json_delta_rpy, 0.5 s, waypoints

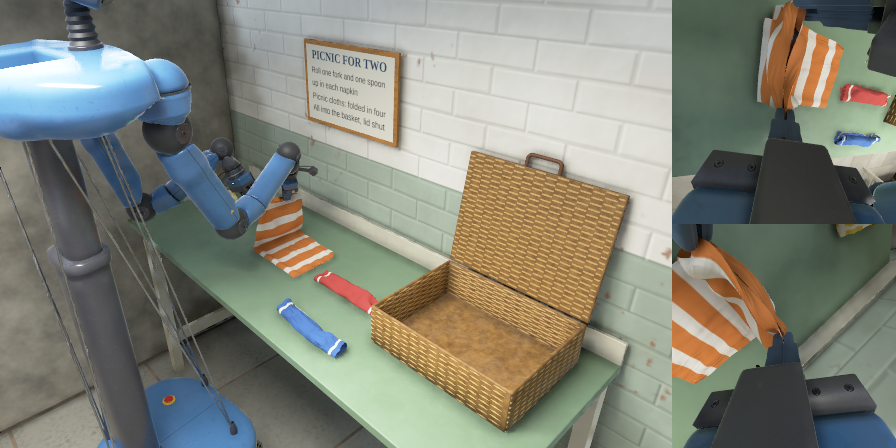R 591 -45 994, 25 40 -88, 42 78 47, 3. L 457 -25 995, 20 -34 -92, -10 -94 32, 2. Base. Camera -543 -1315 1772, 65 60 -47, 66 -75 -3

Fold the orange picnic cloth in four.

{"right": {"position": {"x": 1.3, "y": 25.9, "z": 0.6}, "rotation": {"roll": 0.1, "pitch": -0.1, "yaw": 2.3}, "grip": 0.04}, "left": {"position": {"x": 1.0, "y": 20.1, "z": 0.3}, "rotation": {"roll": 0.0, "pitch": 0.0, "yaw": 2.6}, "grip": 0.03}, "base": {"forward": -1.0, "left": 0.0, "turn_left": -2.5}}
